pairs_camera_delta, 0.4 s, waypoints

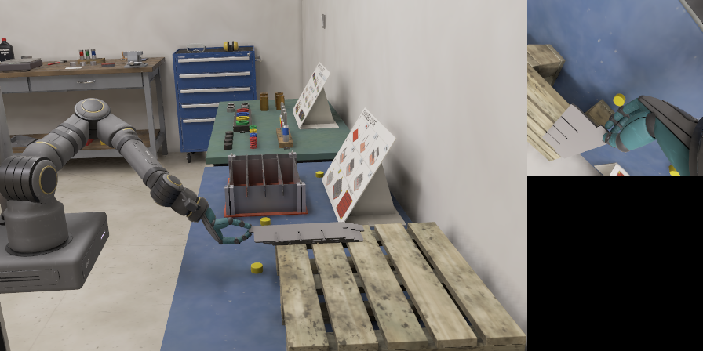R -41 134 1344, 100 -4 1, 3 95 32, 4, tips 13 30 104, 20 47 105, 5 47 106. Base. Camera 1444, -3 -95 -32

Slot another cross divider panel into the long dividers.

rotation rx=+0.4 ry=-0.1 rz=+0.0 grip=+6 thumb thumb_x=+0 thumb_y=-2 thumb_z=+0 index index_x=+0 index_y=+3 index_z=+0 middle middle_x=+0 middle_y=+5 middle_z=+0 | base forward=+0 left=+0 turn_left=+0.0
